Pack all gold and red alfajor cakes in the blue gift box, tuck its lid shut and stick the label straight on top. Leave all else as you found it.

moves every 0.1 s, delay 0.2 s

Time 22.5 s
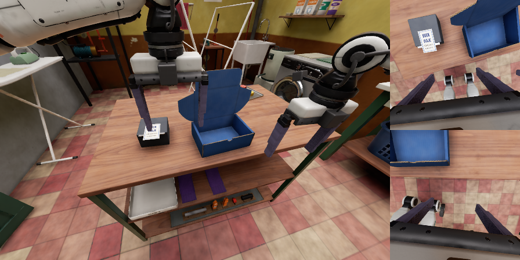C541 R577578316500600500599500514128e625497260 L491557320500600500599500513128e427505283 E492541

hold
E491500
E467502
E434503
E402505
E380506
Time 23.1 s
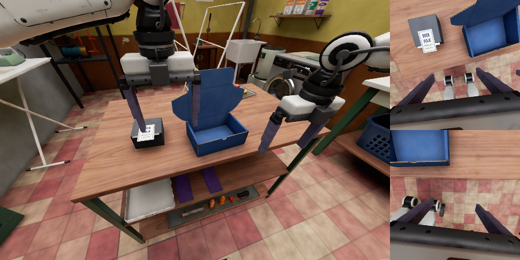C541 R570578321500600500598500521128e622497269 L484556319500600500598500521128e423505277 E488541

E372506
E381506
E404504
E439503
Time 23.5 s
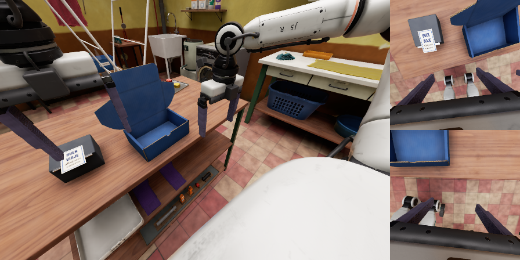C543 R516578342500600500575500566128e587497322 L442556298500600500575500566128e409504232 E459542

hold
hold
hold
hold
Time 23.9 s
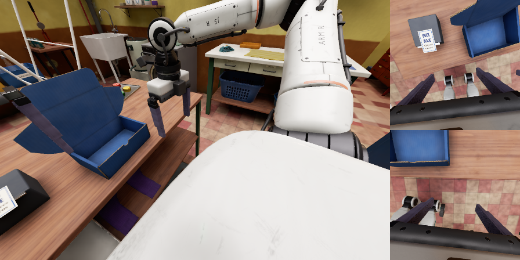C543 R485577341500600500554500584128e559496341 L426556279500600500554500584128e412504206 E443543

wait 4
R501499501
R503499503500501500500
R505498505500503501500
R507497506500504501500e509500497
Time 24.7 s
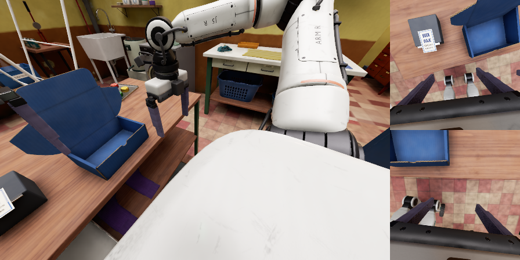C543 R485577341500600500554500584128e559496341 L425556278500600500554500584128e412504206 E443543

R508496507501504501500e509499496
R509496507501504501500e511501497
R511497508500505501500e513503497
R513496509500505501500e515504496
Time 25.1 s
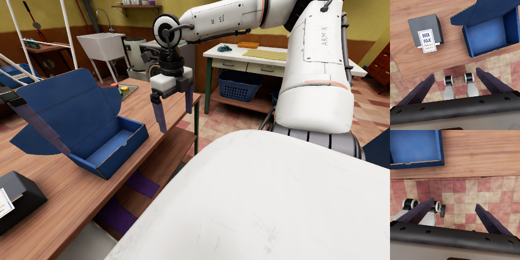C543 R488576344498600501559500581128e563497340 L425556278500600500554500584128e412504206 E443543

R513496509500506501500e516506496
R514497508499506501500e516507497
R514498507499506502500e518509497
R514498506498506502500e518510496
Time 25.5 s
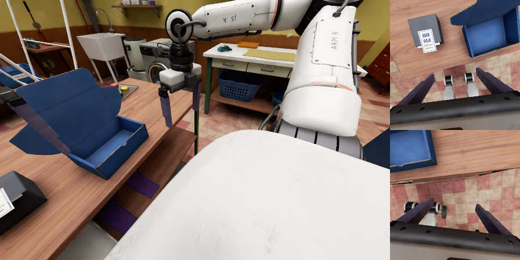C543 R494574348496600500565502576128e570499339 L425555278500600500554500584128e412504206 E443543

R514500505498506502500e517512496
R513501504497506502500
R512502501497506502500
R510503499496505503500e515517498
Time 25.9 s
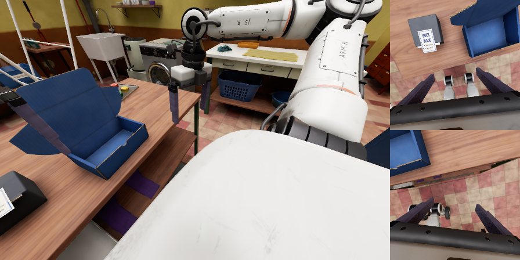C543 R500574350492600498572507569128e578504337 L425556278500600500554500584128e412504206 E443543

R508504498496504503500e513521500
R506506497496503502500e510522502
R503506495495502502500e507522503
R500506493495501503500e505523503
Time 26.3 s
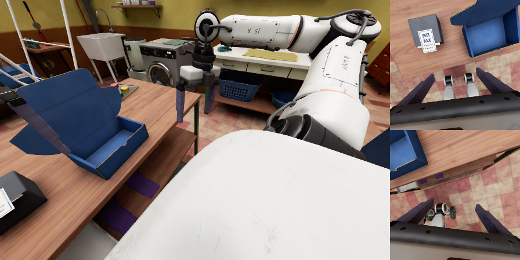C543 R504575350487599492576515563128e585513336 L425556278500600500554500584128e412504206 E443543

R498506491496500503500e502523504
R496505490496498502500e498521506
R494504490496497501500e495521508
R492504490496497501500e492520509
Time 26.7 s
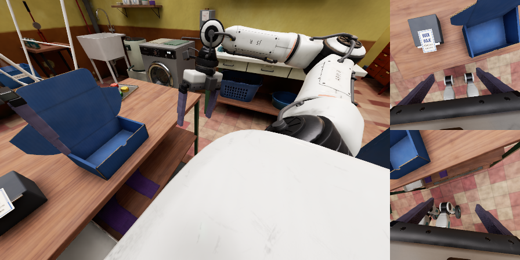C543 R504578347482597485576523561128e587523338 L425556278500600500554500584128e412504206 E443543

R491503490497496501500e491517509
R490502489498495501500e490514509
R490501489499495500500e488511510
R490499490500495499500e486510509
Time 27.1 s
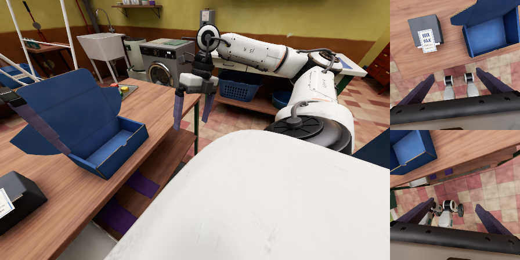C543 R500579342482596479572527564128e584531341 L425556278500600500554500584128e412504206 E443543

R490498491501494499500e485507509
R490497492501494499500e485505508
R491496493502494499500e485500508 Le500499500
R492496494503494498500e486497507 Le501500500
